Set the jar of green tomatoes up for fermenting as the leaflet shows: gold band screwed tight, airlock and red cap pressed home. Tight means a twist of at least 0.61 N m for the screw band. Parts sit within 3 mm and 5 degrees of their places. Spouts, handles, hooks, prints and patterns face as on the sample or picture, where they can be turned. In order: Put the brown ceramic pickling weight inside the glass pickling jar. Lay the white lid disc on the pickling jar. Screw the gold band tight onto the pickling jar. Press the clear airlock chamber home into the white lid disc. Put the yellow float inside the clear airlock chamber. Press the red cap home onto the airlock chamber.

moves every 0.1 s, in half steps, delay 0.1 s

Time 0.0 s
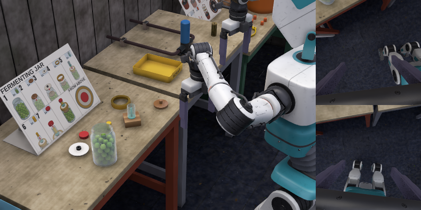C535 R573743671500600500574500567128e639688705 L532756589500600500574500567128e551699516

hold
B500500503
B500500510
B500500521
L500500498 B500500532
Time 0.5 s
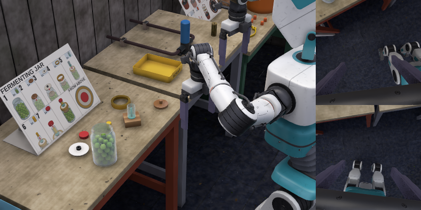C535 R571743669500600500572500570128e636688705 L533756585500600500572500570128e554699514

B500500541
R498500498 B500500549
B500500557
R500500498 L500500498 B500500564
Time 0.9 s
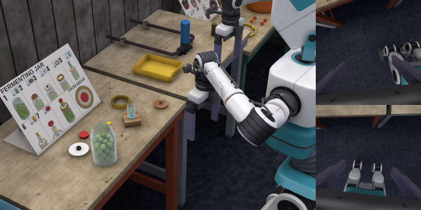C535 R563743657500600500561500579128e621688703 L537756569500600500561500580128e569699502

B500500569
B500500573
B500500576
B500500578
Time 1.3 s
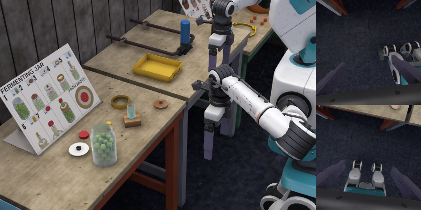C535 R553743638500600500541500591128e600688696 L548756547500600500541500591128e594699488

B500500578
L502500500 B500500576
B500500573
B500500569
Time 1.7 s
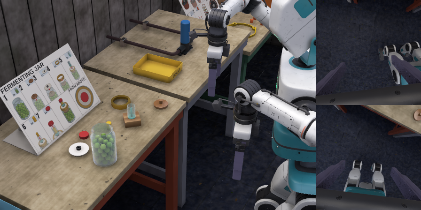C535 R548743617500600500519500598128e580688684 L565756526500600500519500598128e624699480

B500500563
B500500556
B500500549
L498500500 B500500540
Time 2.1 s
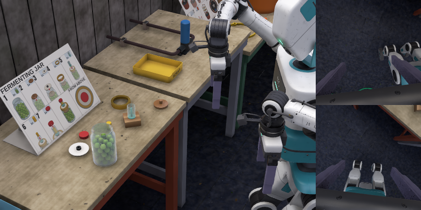C535 R548743600500600500501500600128e567688672 L580756514499600500501500600128e647699479

B500500531
B500500521
R500500502 L500500502 B500500510
L498500502 B503500502
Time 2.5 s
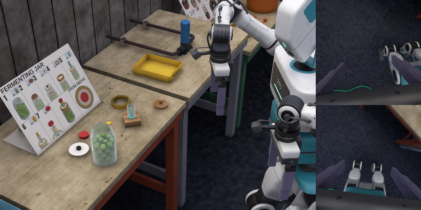C535 R549743594500600500494500600128e562688667 L587756510499600500494500600128e655699480

R498500502 B511500499
B523500498
B534500498
B544500497
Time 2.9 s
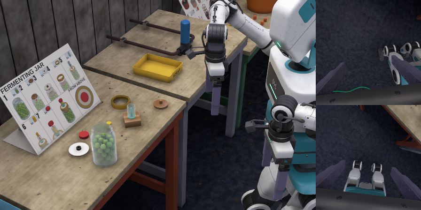C535 R539743594500600500494500600128e554688667 L577756510499600500494500600128e645699480

B551500497
B557500497
B562500497
B564500496
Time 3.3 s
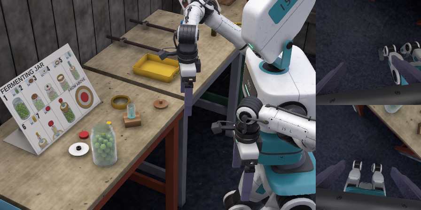C535 R514743594500600500495500600128e529688666 L551756509499600500495500600128e619699478

B564499496
B562499496
B558500496
B553500497
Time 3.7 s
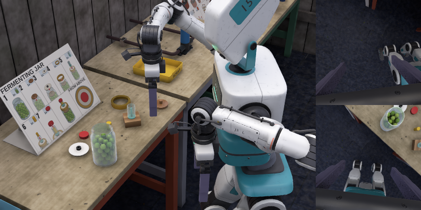C535 R486743594500600500497500600128e502688666 L522756509500600500497500600128e589699477

B545500497
B536500498
B526500498
B516500499
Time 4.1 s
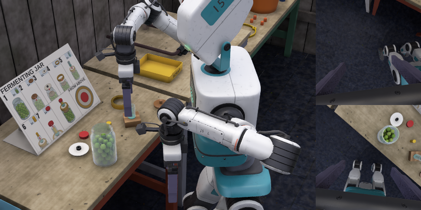C535 R469743594500600500497500600128e486688666 L504756509500600500497500600128e571699476

hold
hold
hold
hold
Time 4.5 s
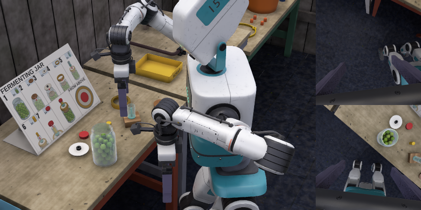C535 R468743594500600500497500600128e485688666 L503756509500600500497500600128e570699476

hold
hold
hold
R499506512500500500460 L493512488
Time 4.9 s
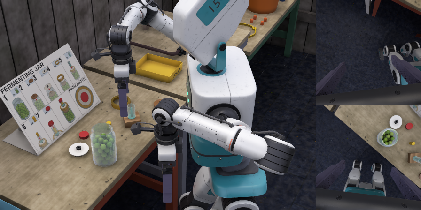C535 R468743594500600500497500600128e485688666 L503756509500600500497500600128e570699476

R498514530500500500460 L483528473500504504500
R497526554500500500460 L466548456501510512500
R498536572 L453564444499516518500
R498542582500500500460 L445570447499522522500
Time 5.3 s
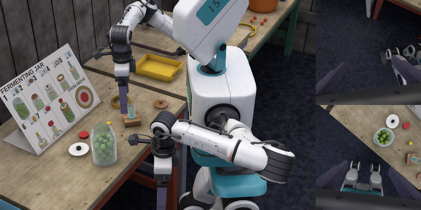C535 R467748605500600500497500600094e484691678 L496766500492600501504499600128e571707473

R503544586500500498460e512524583 L440570457501526526500
R505546588502500498462e518524583 L437570475503526526500
R509546588e522528581 L436568497503524526500
R511546588 L438560533503522526500
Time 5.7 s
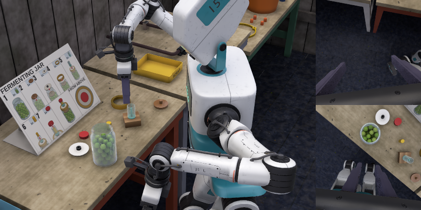C535 R468759624500600500497500600037e488697697 L482782495475596507524499597128e572712471

R513546585 L439548565505522526500
R513546585 L444538585507524526500
R514546583 L449532591509526526500
R518546583 L455526593511526525500
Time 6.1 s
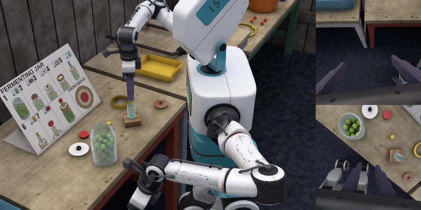C535 R471769643500600500497500600037e496707714 L470791512459589519541500591128e565719468

R520548583e558540569 L459522592513526525500
R522548583e563540563 L463518594515526525500
R524548581 L465518596515526523500
R526548581 L469518600517526521500
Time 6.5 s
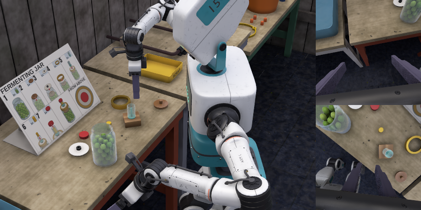C535 R476780662500600500497500600037e510717729 L461796533449578537559500581128e555727465

R526548581 L473516604517526521500
R530550578 L478514607517526521500
R532550578 L480514611519526519500
R534550576 L482514613519524515500
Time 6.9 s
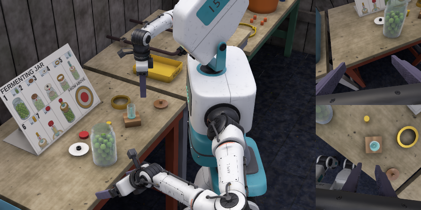C535 R483791679500600500497500600037e529729738 L456799557448563557574500567128e542741465

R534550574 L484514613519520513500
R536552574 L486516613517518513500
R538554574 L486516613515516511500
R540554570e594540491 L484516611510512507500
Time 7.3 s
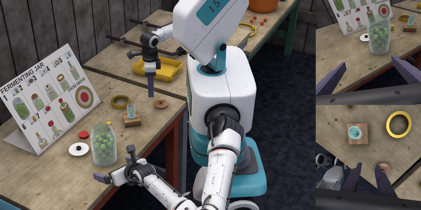C535 R491803696500600499497501600037e551738740 L452803582452550572583500555128e528761473

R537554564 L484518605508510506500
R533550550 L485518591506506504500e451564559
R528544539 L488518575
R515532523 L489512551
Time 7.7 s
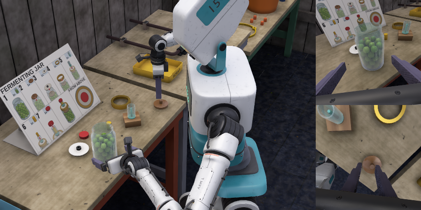C535 R498814708500600500497500600037e567743737 L449807603455546577586500551128e517776486

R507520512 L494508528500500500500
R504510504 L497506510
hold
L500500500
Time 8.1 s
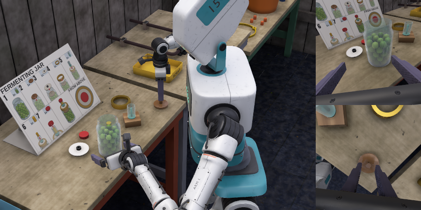C535 R499817709500600500497500600037e569743737 L448808607455546577586500551128e515779489

hold
R498502500 L500498502
R498508500 L507496510
R500518500 L515496525
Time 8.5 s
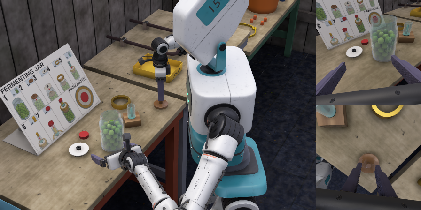C535 R499818709500600500497500600037e568743737 L449808608455546577586500551128e515780490

R500526500 L521498553
R500532502500500502500 L522500575
R500526502e504502500 L518504579
R500516500e502504500 L510510574
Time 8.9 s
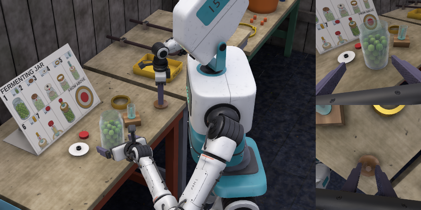C535 R499824709500600500497500600037e568743737 L453808622455545577586500551128e513790502

R500506500e498506498 L493520564
R500502500e500500500 L479526557
L473528552
L474526545
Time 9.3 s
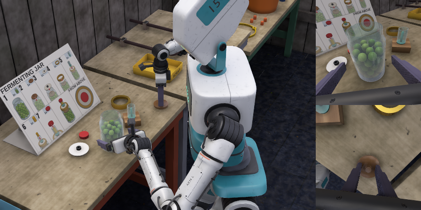C535 R499825709500600500497500600037e568743737 L449813636455546577586500551128e509795515

L482518531
L489510519
L494506508
L498502502
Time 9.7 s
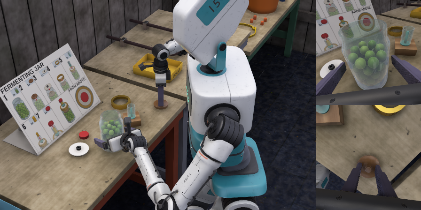C535 R499825709500600500497500600037e568743737 L446816641455545577586500551128e507796521

hold
hold
R500500500500500500472 L500500500500502500460
hold
hold
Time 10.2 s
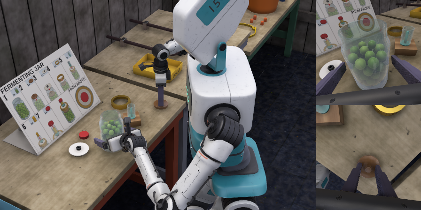C535 R499825709500600500497500600037e568743737 L446816641455545577587500550117e507795520

hold
hold
hold
hold
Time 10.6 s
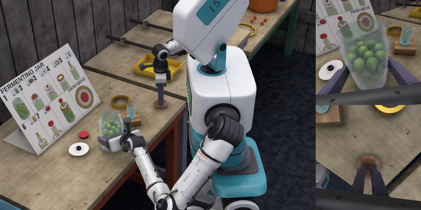C535 R499825709500600500497500600015e568743737 L447816641456545577587500550097e507795520

hold
R500500500500500500493
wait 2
R500484500
R496464496
R485440479
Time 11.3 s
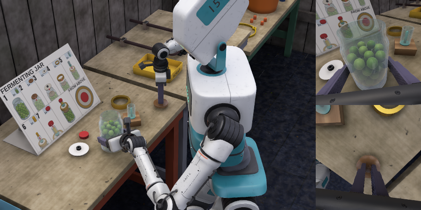C535 R499821709499600500497500600015e568743737 L447816641456545577587500550097e507795520

R474424463
R463424448
R457430438
R450438433
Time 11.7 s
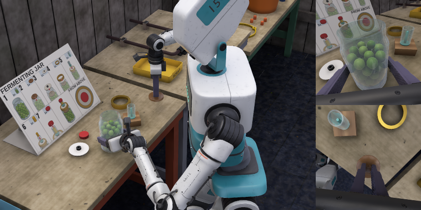C535 R491804698499600501497499600015e554739740 L446816641456545577587500550097e507795520

R448444429
R448448425
R446452425
R444456423e396444471
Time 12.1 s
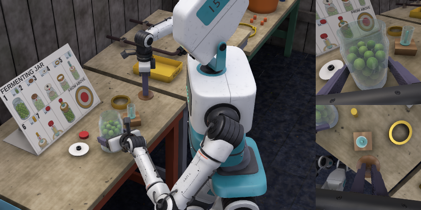C535 R480793682500600501497499600015e529730738 L446816641456545577587500550097e507795520

R444458421e402440461
R444460421
R444464421
R442468419498500500500
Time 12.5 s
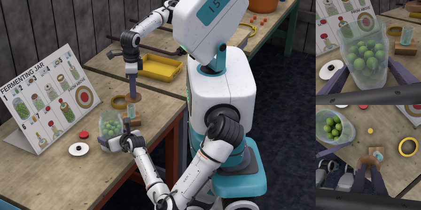C535 R467784664500600501497499600015e507718728 L446816641456545577587500550097e506795520

R441470417
R442476419
R442482421e438474429
R448492429e448480433
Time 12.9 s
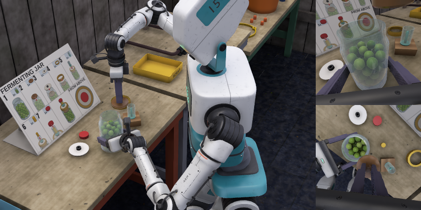C535 R454779646501600500498500600015e491711711 L446816641456545577587500550097e506795520

R459504442e461492446
R474512465
R487514485
R496510496
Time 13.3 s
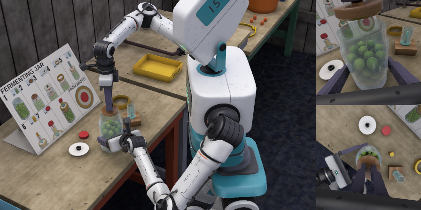C535 R448780637500600500498500600015e484711703 L446816641455545577587500550097e507795520

hold
hold
hold
R500510504
R498524506
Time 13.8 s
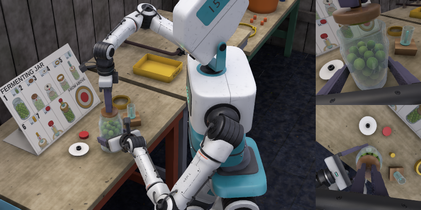C535 R448781637500600500497500600015e484711703 L446816640455545577587500550097e507795520

R498536504
R500542502
R500542500
R500540500
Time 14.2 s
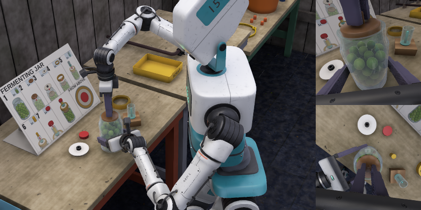C535 R448790638500600500497500600015e483716704 L446816640456545577587500550097e507795520

R500534500
R500526500
R500516500
R500510500
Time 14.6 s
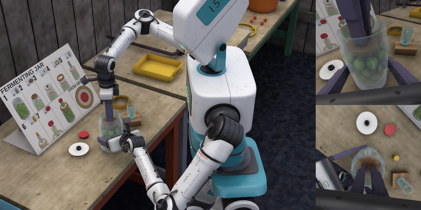C535 R448797638500600500497500600015e482718704 L446816640455545577587500550097e507795520

hold
hold
R500502500500500500522
hold
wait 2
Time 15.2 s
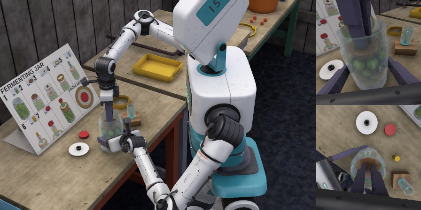C535 R448797638500600500498500600015e482719704 L446816640455545577587500550097e507795520

hold
hold
hold
hold
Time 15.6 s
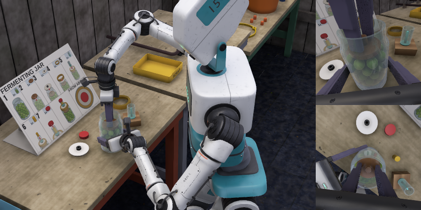C535 R448798638500600500497500600037e482719704 L446816640455545577587500550097e507795520

R500486500e504486502
R500468500
R500452500
R494444500
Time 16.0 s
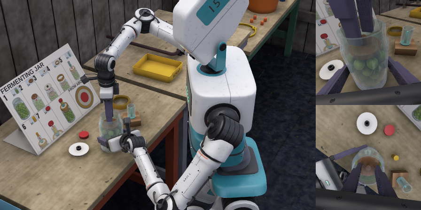C535 R448791638500600500497500600037e483715704 L446816640455545577587500550097e507795520

R474450495
R449466489
R427490484
R415514483e467510442
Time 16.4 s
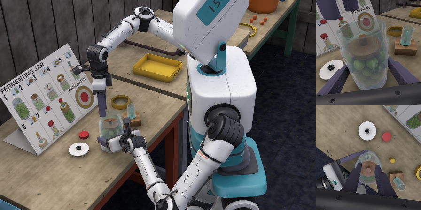C535 R437784636500600500498500600037e480714697 L446816640455545577586500550097e507795520

R415536483e467520440
R423554484e469532444
R435572487e473542451
R447582491e478548459
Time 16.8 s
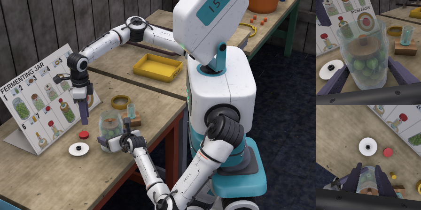C535 R421795632501600500498500600037e473720685 L446816640455545577587500550097e507795520

R462588492e484552469
R472588494e489546473
R482578497
R492564498
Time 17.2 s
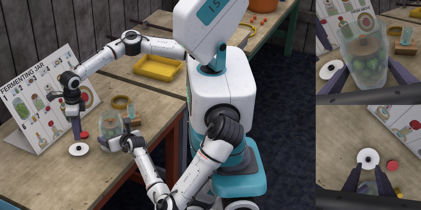C535 R414813631501600500498500600037e470731678 L446816640455545577587500550097e507795520

R498544500
R498526500
R498512500
hold
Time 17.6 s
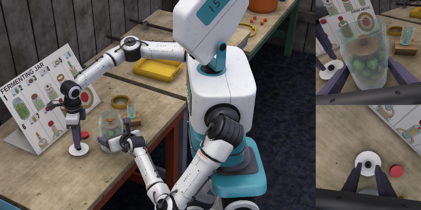C535 R414820631500600500497500600037e470735677 L446816640455545577587500550097e507795520

hold
R500512500
R500524500
R500526500
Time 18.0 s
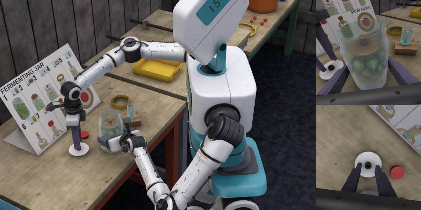C535 R413823631500600500498500600037e470736677 L446816640455545577586500550097e507795520

R500520500
R500510500
hold
hold
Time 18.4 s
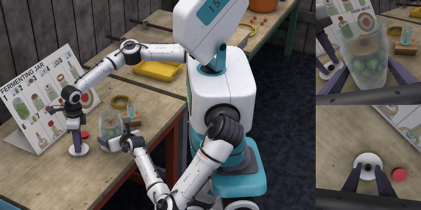C535 R414825631500600500497500600037e470738676 L446816640455545577587500550097e507795520

R500500500500500500478
hold
hold
hold
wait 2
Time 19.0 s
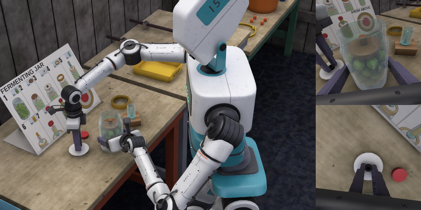C535 R413825631500600500497500600018e470738676 L446816640455545577587500550097e507795520

R500500500500500500496
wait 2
R500486500
R500466500
R502440500
R506418502e503448512
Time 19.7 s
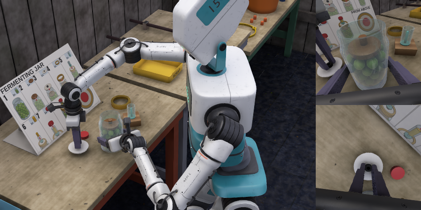C535 R414818631499600500497500600018e470734678 L446816640455545577587500550097e507795520

R510406503
R514402503
R520404505
R526406505
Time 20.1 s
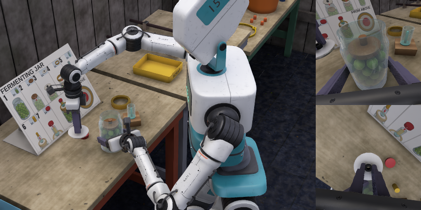C535 R417796631499600500497500600018e472722682 L446816641455545577587500550097e507795520

R536410508e517450525
R547416510e524450533
R561428513e526458541
R573444516e531466548
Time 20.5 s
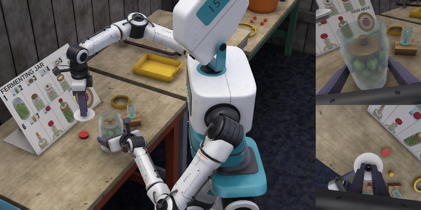C535 R427778633499600500497500600018e477712690 L446816641455545577587500550097e507795520

R583472518e533478554
R587498517
R571524514
R547538510
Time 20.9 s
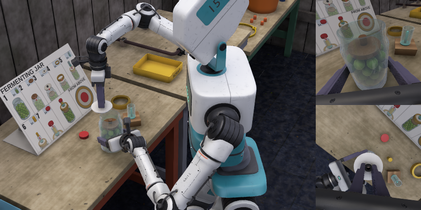C535 R444776637499600500497500600018e484709701 L446816641455545577587500550097e507795520

R524536503
R510524499
R504514500
hold
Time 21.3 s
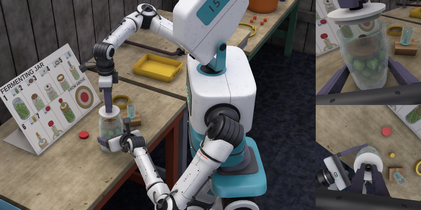C535 R448782638500600500497500600018e484712703 L446816641455545577586500550097e507795520

hold
hold
R500508502
R500516502
R500520502
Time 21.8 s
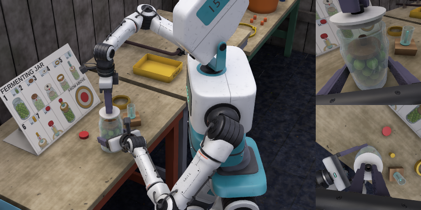C535 R448784638500600500497500600018e484713704 L446816640455545577586500550097e507795520

R500520502
R500516500
R500510500
hold
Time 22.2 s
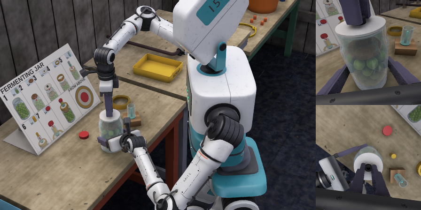C535 R448787638500600500497500600018e484714704 L446816640455545577586500550097e507795520

hold
R500500500
hold
R500500500500500500514
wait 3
